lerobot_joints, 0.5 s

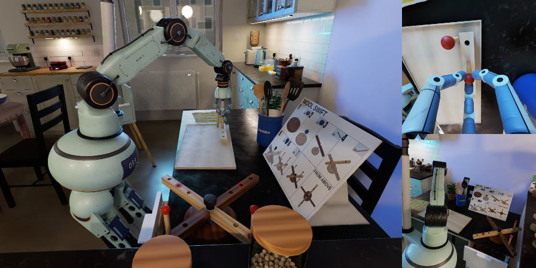R joints -45 48 72 -7 54 79, 423 438 118, 0 0 -100, 87 -50 0, 13, tips 0 -14 146, 13 7 146, -13 7 146. Torso joints 275. Base. Camera 462 -783 527, -12 91 -40, 99 12 -3
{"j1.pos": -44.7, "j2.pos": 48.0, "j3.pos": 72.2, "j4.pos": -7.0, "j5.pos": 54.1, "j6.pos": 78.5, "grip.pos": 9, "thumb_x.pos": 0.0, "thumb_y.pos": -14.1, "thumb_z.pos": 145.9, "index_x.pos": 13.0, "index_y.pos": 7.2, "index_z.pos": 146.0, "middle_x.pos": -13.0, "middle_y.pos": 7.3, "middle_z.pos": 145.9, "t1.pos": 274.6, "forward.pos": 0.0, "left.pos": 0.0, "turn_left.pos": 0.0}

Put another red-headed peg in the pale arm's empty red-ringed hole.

{"j1.pos": -44.8, "j2.pos": 46.9, "j3.pos": 72.3, "j4.pos": -6.9, "j5.pos": 55.2, "j6.pos": 78.4, "grip.pos": 0, "thumb_x.pos": 0.0, "thumb_y.pos": 5.2, "thumb_z.pos": 134.3, "index_x.pos": -10.6, "index_y.pos": -6.6, "index_z.pos": 128.4, "middle_x.pos": 10.9, "middle_y.pos": -6.1, "middle_z.pos": 128.7, "t1.pos": 274.7, "forward.pos": 0.0, "left.pos": 0.0, "turn_left.pos": 0.0}
